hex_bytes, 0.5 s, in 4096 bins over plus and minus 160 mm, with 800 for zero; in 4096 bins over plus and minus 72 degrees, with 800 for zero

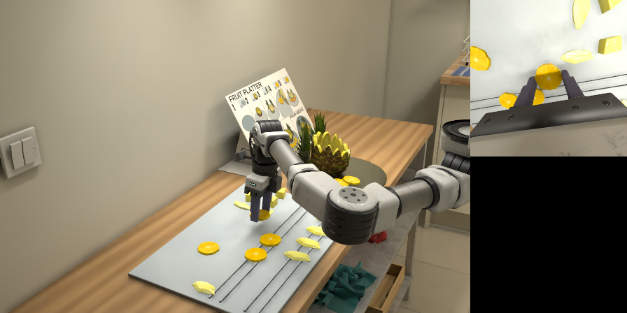R 40 658 1170, -10 99 4, 52 2 85, 51. Base. Camera 718, -2 39 92, 100 4 0

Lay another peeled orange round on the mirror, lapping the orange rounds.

5DFD3C7A782E8168058EF800800800
